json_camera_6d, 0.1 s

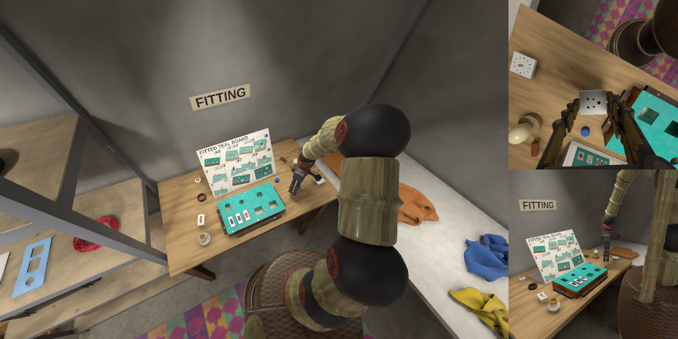R 231 98 942, 0 60 80, -58 65 -49, 54. Base. Camera 908, 0 -60 -80
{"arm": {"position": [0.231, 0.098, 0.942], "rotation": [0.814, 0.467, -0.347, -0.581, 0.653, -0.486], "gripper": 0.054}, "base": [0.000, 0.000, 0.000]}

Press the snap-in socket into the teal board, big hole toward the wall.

{"arm": {"position": [0.217, 0.102, 0.934], "rotation": [0.713, 0.562, -0.419, -0.701, 0.572, -0.425], "gripper": 0.041}, "base": [0.000, 0.000, 0.000]}
